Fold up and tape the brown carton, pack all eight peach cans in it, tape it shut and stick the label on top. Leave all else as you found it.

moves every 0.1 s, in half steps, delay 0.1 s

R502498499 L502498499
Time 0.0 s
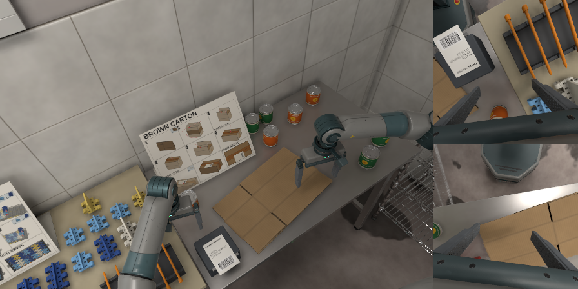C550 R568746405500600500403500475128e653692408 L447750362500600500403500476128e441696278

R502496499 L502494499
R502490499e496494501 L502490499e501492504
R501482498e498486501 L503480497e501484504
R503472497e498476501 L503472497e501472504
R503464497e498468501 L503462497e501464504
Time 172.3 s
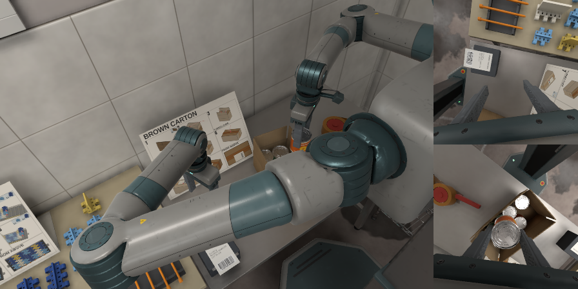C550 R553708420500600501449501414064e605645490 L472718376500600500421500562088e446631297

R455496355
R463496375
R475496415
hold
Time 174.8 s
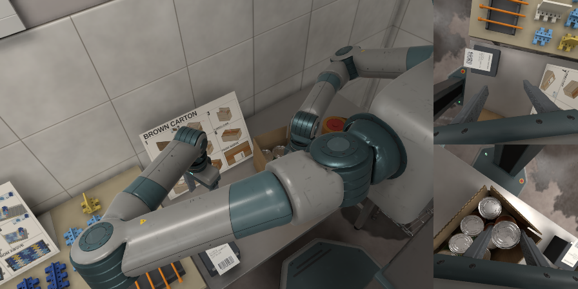C550 R547744397493599485444484419064e601676475 L472718376500600500421500562088e446631297

R499536496524500489500
R499536498524500489500
R500542500519500493500
R501546502
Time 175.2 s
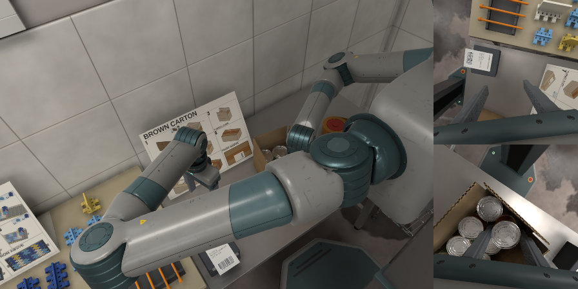C550 R546751396499600497443497418064e592676468 L471718376500600500421500562088e446631297

R502548501
R504544501500500500510
R504530501500500500505
hold
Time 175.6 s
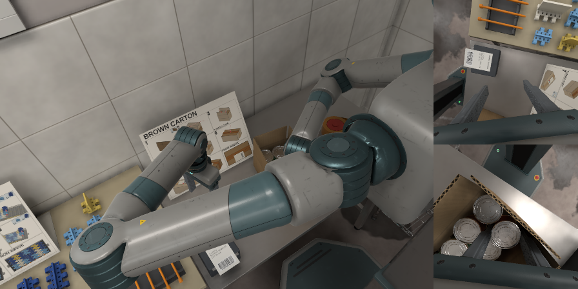C550 R546759397500600500443500418074e593680466 L472718376500600500421500562088e446631297

hold
R501500498
hold
hold
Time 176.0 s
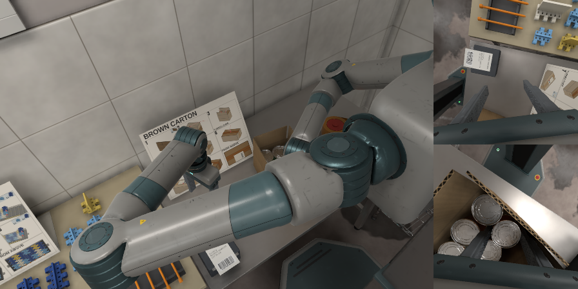C550 R546760397500600500443500418069e593681466 L472718376500600500421500562088e446631297

hold
R502496499
R502478499
R502458499
R502442499
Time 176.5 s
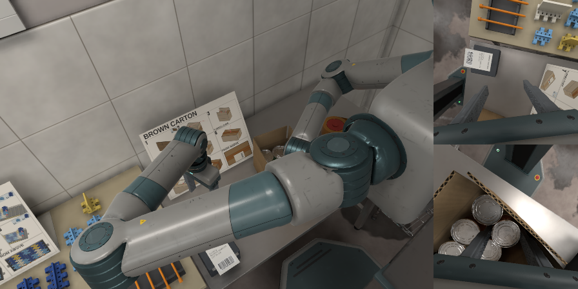C550 R546758397500600500443500418069e593680466 L472718376500600500421500562088e446631297

R502432499e483462513
R502422499
R504408499
R502394499
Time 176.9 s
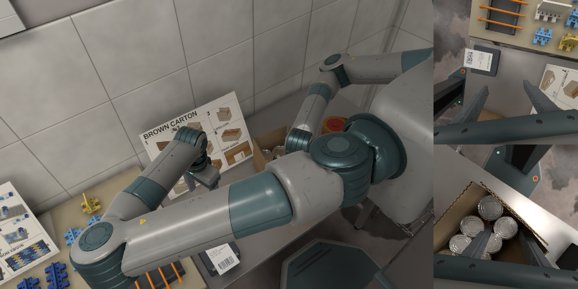C550 R546746397500600500443500418069e590673469 L472718376500600500421500562088e446631297

R504386499
R504384499
R504394499e474440511
R504426499e479452508
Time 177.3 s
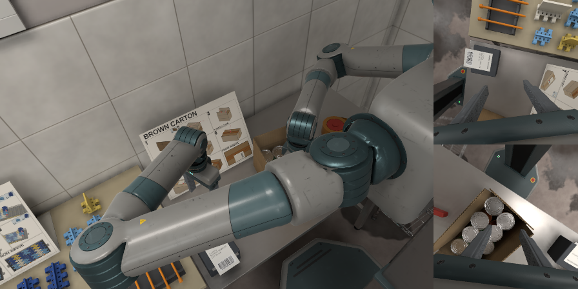C550 R546730397500600500443500418069e587666470 L472718376500600500421500562088e446631297

hold
hold
R504496499
hold
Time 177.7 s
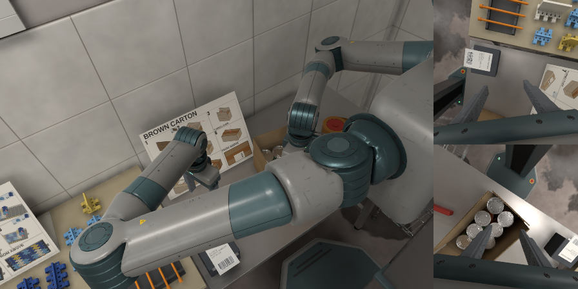C550 R546723397500600500443500418069e585660471 L472718376500600500421500562088e446631297

hold
B497501500
B487506500
B473512500
B459517501
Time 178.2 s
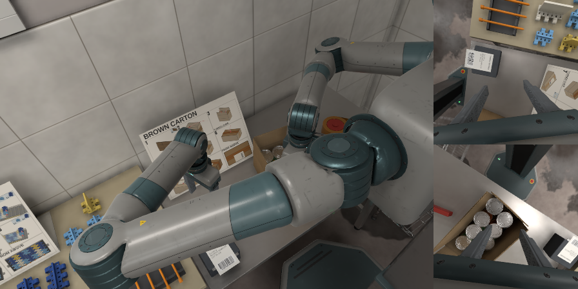C550 R546723393500600499443500418069e585660466 L472718372500600500421500562088e447631292

B449521501
B444523501
B445523501
B450521501
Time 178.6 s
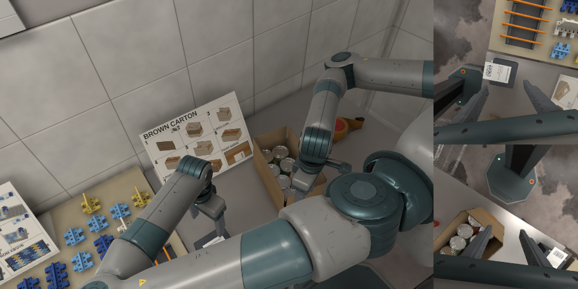C550 R551723366500600501444500417069e589660442 L476717345500600501421499561088e451631268

B459518501
B471512500
B486506501
hold
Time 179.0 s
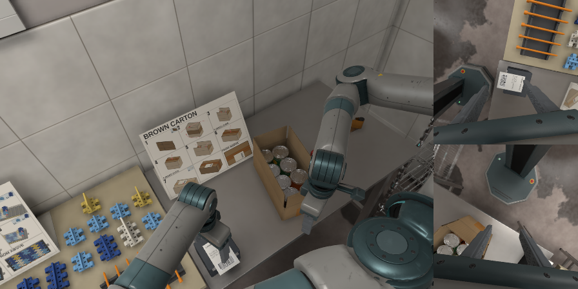C550 R552723353500600500443500418069e591660429 L478718332500600501421499561088e453631255

hold
R501500504
hold
hold
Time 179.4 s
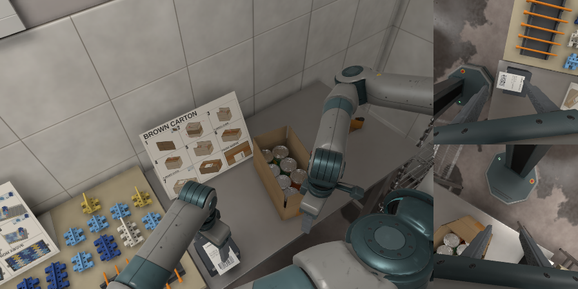C550 R552723355500600500443500418069e591660429 L478718334500600500421500561088e453631255

hold
hold
hold
hold
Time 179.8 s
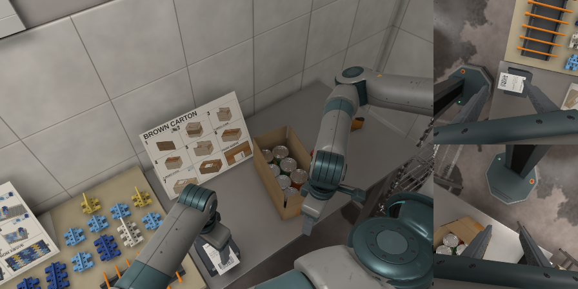C550 R552723354500600500444500417069e591660429 L478718333500600500421500561088e453631254

hold
hold
hold
R497498552501486502460 L535500530502508499540
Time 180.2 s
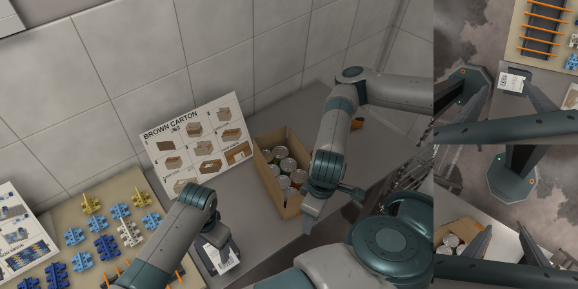C550 R552723354500600500444500417069e591660429 L478718333500600500421500561088e453631254

R489500608503474505460 L567504565503516497500
R484500659504464507460 L596506595505524495500
R484498674502460508471 L604506605505528495500
R484498674502458508500 L606504604507528494500e484532641
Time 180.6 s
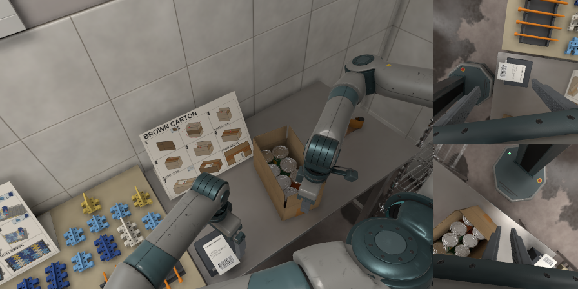C550 R550723374497600501458500409000e604654441 L490719345502600502428500569128e449635271

R483496668503458510500 L605504598507528494500e490526643
R482496666505458509500 L604504596507526494500e500528647
R483496668505458509500 L604506596506526492500e511530650
R484498672503458510500 L605506600504526493500
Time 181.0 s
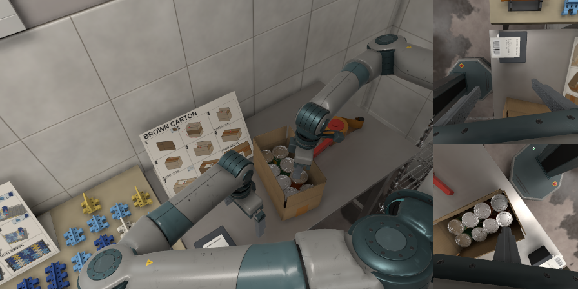C550 R547723402493600501481500402000e620647450 L506720361506600505439500579128e448640294

R484498672503458510500 L605506600504528493500
R484498672501458510500e566474524 L605506600504528493500
R483496670501458510500e552478517 L607506598506528492500
R483498668501458510500e540484512 L604506596506526492500
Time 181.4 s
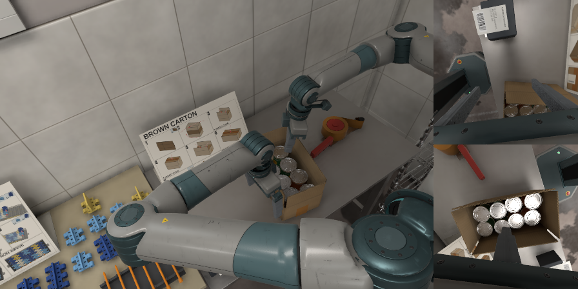C550 R544723426489599499501499400000e630644454 L521721376510599505451501587128e452644312

R484496666503458510500 L602504595504524493500
R485498655503460510500 L594504589504524493500
R488498636502466508500 L583504579504522493500
R491498591502476506500 L558502553
